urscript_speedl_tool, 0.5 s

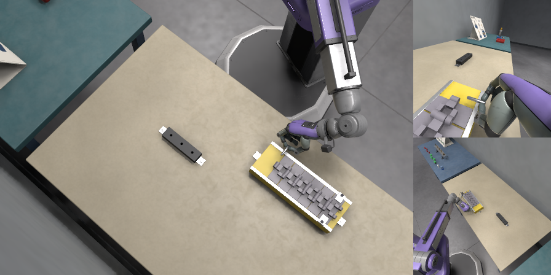R 256 1370 437, -31 87 -38, -76 1 64, 0, tips 17 37 104, 19 56 103, 7 34 82, -8 30 74, -18 32 66. Base. Camera 1426, 1 95 33, 100 -1 0

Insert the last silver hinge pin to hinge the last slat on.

speedl(in_tool([-0.007, -0.036, 0.010, -0.03, 0.00, 0.02]), a=5)
rq_move(255)
set_thumb([0.000, 0.000, 0.000])
set_index([0.000, 0.000, 0.000])
set_middle([0.000, 0.000, 0.000])
set_ring([0.000, 0.000, 0.000])
set_little([0.000, 0.000, 0.000])
set_base([0.000, 0.000, 0.000])
